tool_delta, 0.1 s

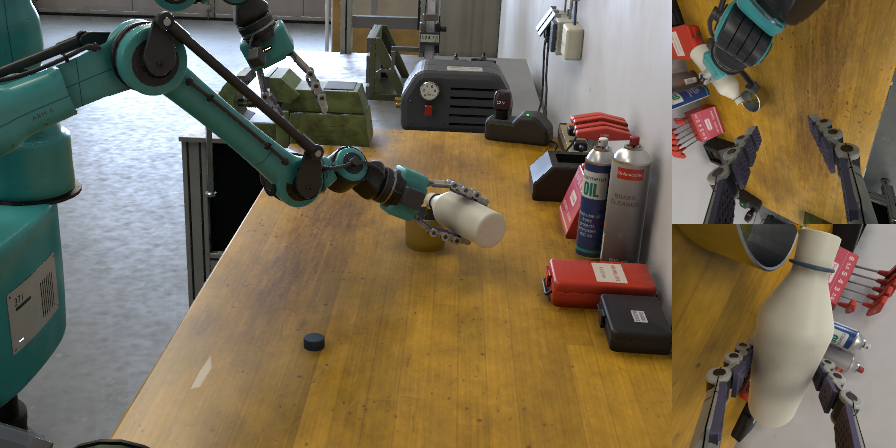R 247 598 1605, 89 41 20, 37 -90 20, 64. L -55 422 1670, 45 89 10, -89 45 -3, 62. Camera 693, 0 36 93, 100 -1 0

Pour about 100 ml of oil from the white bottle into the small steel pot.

R501501499499499499486 L500500500
